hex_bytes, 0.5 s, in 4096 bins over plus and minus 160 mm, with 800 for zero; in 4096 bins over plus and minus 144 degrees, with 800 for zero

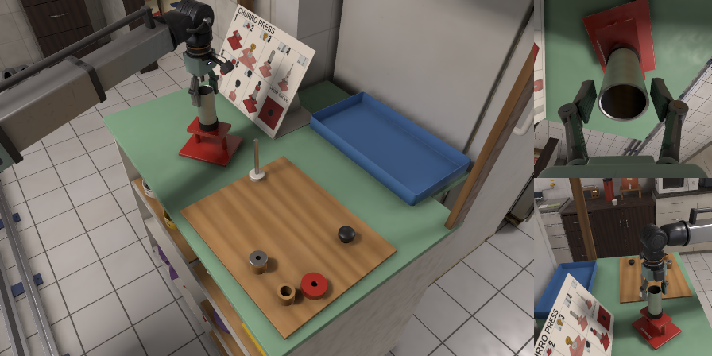R -174 639 969, 0 100 0, -54 0 -84, 66. Base. Camera 833, 0 71 71, 100 0 0

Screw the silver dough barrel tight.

8008008007FF7FE7439CA800800800
